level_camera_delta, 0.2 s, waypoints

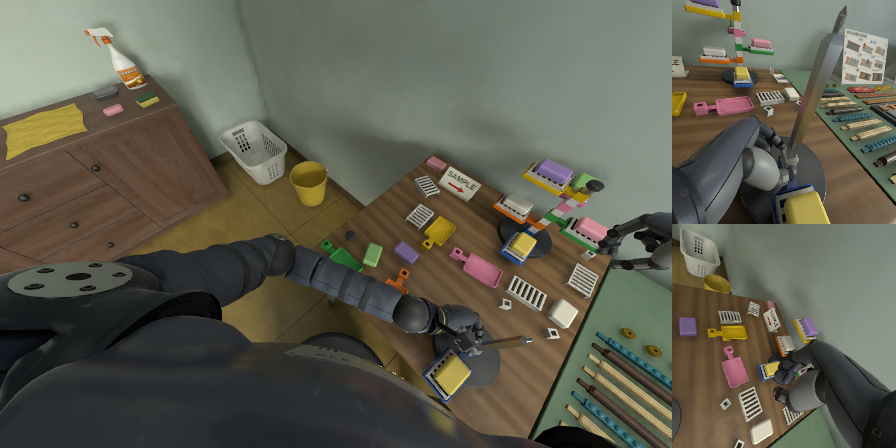R 498 368 167, 0 100 0, 5 0 100, 10, tips 15 34 124, 24 59 125, 6 59 126, -10 40 66, -22 39 59. L 326 604 44, 46 70 -55, -77 1 -63, 11, tips 16 -30 124, 15 -67 126, 7 -45 63, -10 -43 56, -22 -41 51. Base. Head 18 57. Camera 1468, 0 84 54, 100 0 0

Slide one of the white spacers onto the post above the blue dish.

R500500500t500500500i500500500r500500500l501500500 L500499500500500500501t500501500i500499500m500500502r500501501l501501501 B500500500
